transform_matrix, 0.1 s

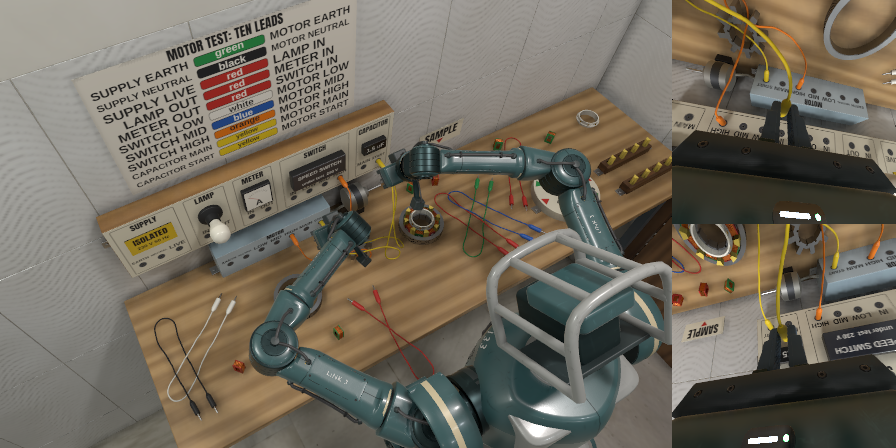R 600 -21 271, 57 1 -82, -2 100 -1, 11. L 568 171 194, 57 2 -82, -3 100 0, 11. Base. Camera -83 477 1288, 50 -26 -83, -47 -88 -1
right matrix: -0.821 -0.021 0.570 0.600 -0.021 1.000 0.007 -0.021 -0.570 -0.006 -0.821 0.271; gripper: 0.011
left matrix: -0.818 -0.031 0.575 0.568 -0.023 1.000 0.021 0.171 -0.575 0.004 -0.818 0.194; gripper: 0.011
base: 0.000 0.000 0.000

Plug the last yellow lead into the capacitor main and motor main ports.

right matrix: -0.819 -0.025 0.573 0.618 -0.022 1.000 0.012 -0.020 -0.573 -0.003 -0.820 0.253; gripper: 0.000
left matrix: -0.817 -0.030 0.576 0.583 -0.023 1.000 0.020 0.171 -0.576 0.003 -0.817 0.149; gripper: 0.000
base: 0.000 0.000 0.001
